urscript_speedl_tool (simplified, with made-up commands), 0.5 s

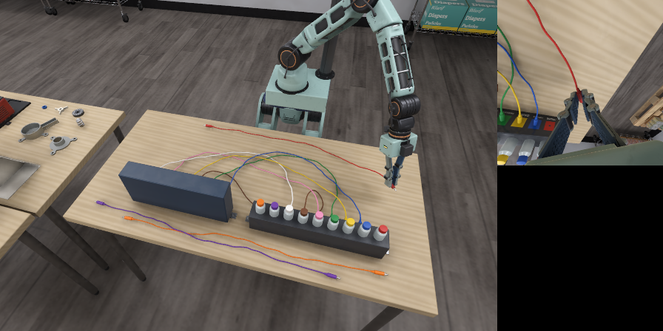R 485 838 644, 10 96 -27, 95 0 32, 11. Base. Camera 936, -2 75 66, 100 3 0

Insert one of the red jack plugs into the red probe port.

speedl(in_tool([-0.113, -0.161, 0.058, 0.22, 0.01, 0.70]), a=5)
rq_move(254)
set_base([0.000, 0.000, 0.000])
